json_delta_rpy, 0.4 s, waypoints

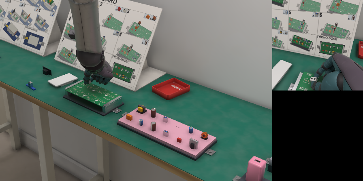R 372 365 59, -45 35 -82, 68 73 -7, 0, tips 15 36 125, 16 57 126, 6 44 70, -10 41 63, -21 39 57. Camera 523 -934 726, 0 88 -48, 100 0 0

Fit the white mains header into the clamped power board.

{"arm": {"position": {"x": -15.1, "y": 12.3, "z": -3.9}, "rotation": {"roll": 8.2, "pitch": 10.0, "yaw": -1.8}, "thumb": {"thumb_x": -0.3, "thumb_y": 3.5, "thumb_z": -0.9}, "index": {"index_x": 0.7, "index_y": -4.3, "index_z": -1.4}, "middle": {"middle_x": 0.0, "middle_y": -0.1, "middle_z": 0.2}, "ring": {"ring_x": -0.1, "ring_y": -0.8, "ring_z": 0.5}, "little": {"little_x": 0.6, "little_y": -0.1, "little_z": 0.5}}}
